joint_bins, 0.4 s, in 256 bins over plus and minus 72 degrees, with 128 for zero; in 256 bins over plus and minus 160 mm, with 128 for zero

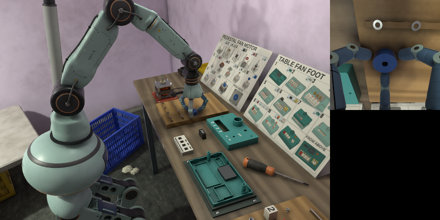R joints 0 25 103 0 42 -60, 466 1 32, -1 1 -100, 50 86 0, 49, tips 0 -33 133, 28 16 133, -28 16 134. Torso joints 190. Base. Camera 107 -934 633, 20 84 -50, 95 -29 -9

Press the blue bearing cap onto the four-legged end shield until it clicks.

128 128 128 128 128 128 65 128 132 127 122 124 128 134 125 128 128 128 128 128
